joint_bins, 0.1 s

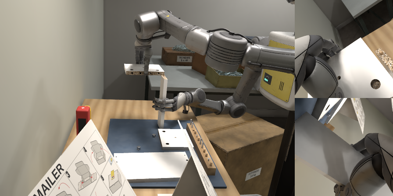R joints 0 18 -11 113 -129 19 59, 606 -142 127, 99 -16 4, 16 99 1, 22, tips 15 27 131, 25 71 132, 7 60 133, -10 70 129. L joints 93 27 -64 77 108 -66 -21, 663 -120 296, -4 -1 -100, -3 100 -1, 104, tips 8 19 128, 25 -123 128, 6 -123 129, -11 -123 126. Torso joints 682. Base. Camera 805 1023 590, -13 -93 -35, -99 12 6

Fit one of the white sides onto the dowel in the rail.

128 128 128 128 128 128 128 18 128 128 128 128 128 128 128 128 128 128 127 128 127 130 127 136 127 130 133 255 128 128 128 128 128 128 128 128 128 128 128 128 128 128 128 128
